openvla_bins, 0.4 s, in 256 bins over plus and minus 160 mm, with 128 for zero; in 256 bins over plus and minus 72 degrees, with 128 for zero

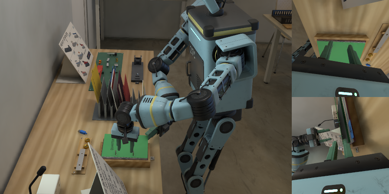R 11 186 1779, -65 48 -59, -4 75 66, 18. L -89 224 1608, -4 78 63, -98 -15 13, 45. Base. Camera 1916, 4 -86 -51

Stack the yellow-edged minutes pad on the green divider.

153 108 128 134 116 127 42 128 128 128 128 128 128 104 128 128 128
